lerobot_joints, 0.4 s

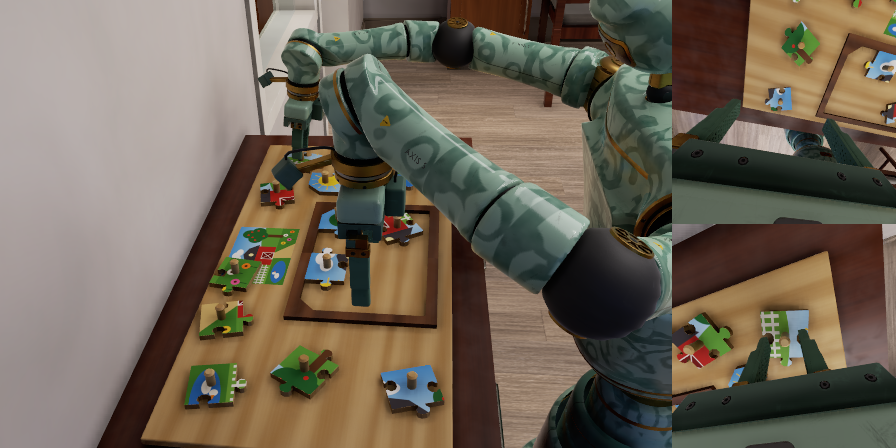R joints 109 30 -102 47 -112 99 -9, 679 -321 970, 12 0 -99, -8 -100 -1, 38. L joints 141 50 -106 96 164 -130 92, 475 286 1151, 0 0 -100, 0 -100 0, 110. Torso joints 264. Base. Camera 399 927 1655, 14 -81 -57, -99 -14 -5
{"right_j1.pos": 109.0, "right_j2.pos": 30.2, "right_j3.pos": -102.2, "right_j4.pos": 47.3, "right_j5.pos": -111.6, "right_j6.pos": 98.8, "right_j7.pos": -9.4, "right_grip.pos": 35, "left_j1.pos": 141.5, "left_j2.pos": 50.2, "left_j3.pos": -106.2, "left_j4.pos": 95.7, "left_j5.pos": 163.9, "left_j6.pos": -129.6, "left_j7.pos": 91.8, "left_grip.pos": 100, "t1.pos": 264.5, "forward.pos": 0.0, "left.pos": 0.0, "turn_left.pos": 0.0}

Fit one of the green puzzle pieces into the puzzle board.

{"right_j1.pos": 107.7, "right_j2.pos": 30.5, "right_j3.pos": -101.9, "right_j4.pos": 47.8, "right_j5.pos": -111.6, "right_j6.pos": 97.3, "right_j7.pos": -8.5, "right_grip.pos": 35, "left_j1.pos": 141.5, "left_j2.pos": 50.2, "left_j3.pos": -106.2, "left_j4.pos": 95.7, "left_j5.pos": 163.9, "left_j6.pos": -129.7, "left_j7.pos": 91.8, "left_grip.pos": 100, "t1.pos": 264.5, "forward.pos": 0.0, "left.pos": 0.0, "turn_left.pos": 0.0}
